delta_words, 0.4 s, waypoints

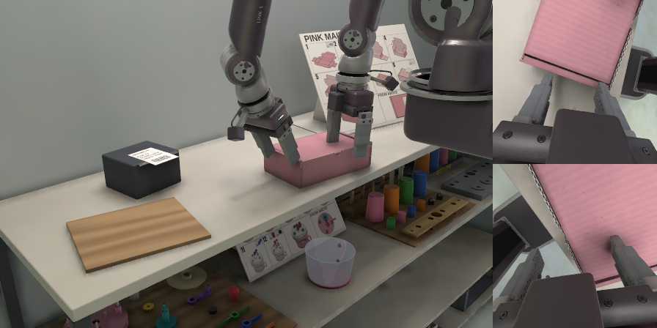R 206 334 979, -5 100 -1, -38 -2 92, 94. L 62 336 933, 34 89 30, 69 -2 -72, 59. Base. Camera 404, -1 36 93, 100 3 0

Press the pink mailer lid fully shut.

R right 10 up 15 away 25 tipnear 4 ccw 3 tipleft 4 close 34 L left 30 up 30 tipnear 7 ccw 1 tipleft 14 close 30 B500500500
